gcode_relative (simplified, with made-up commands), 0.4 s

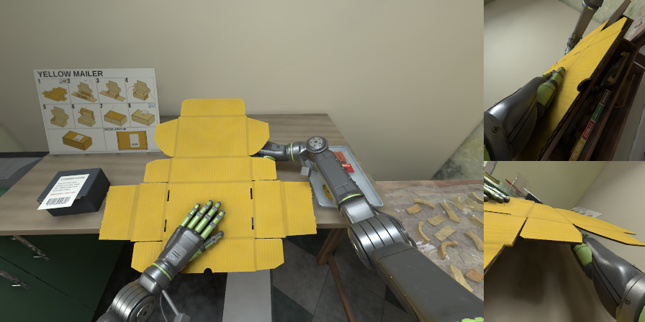R 628 -70 866, 15 53 -83, 25 80 55, 29, tips 56 104 75, 27 143 97, 5 153 102, -17 145 97, -39 120 89. L 421 87 804, 75 -28 -60, -38 57 -73, 30, tips 56 -104 74, 27 -144 97, 4 -154 102, -17 -145 98, -40 -122 87. Base. Head -3 41. Camera 105 -4 1354, 75 -4 -66, -5 -100 0

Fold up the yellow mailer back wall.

T1 G91 G1 X-7.2 Y-0.2 Z6.9 A0.1 B0.0 C3.2 S29.3
T2 G91 G1 X-14.3 Y0.5 Z0.1 A0.1 B14.5 C0.3 S29.2
T2 M100 (index) 0.2 -1.5 -1.6
T2 M100 (middle) 1.0 0.6 -0.5
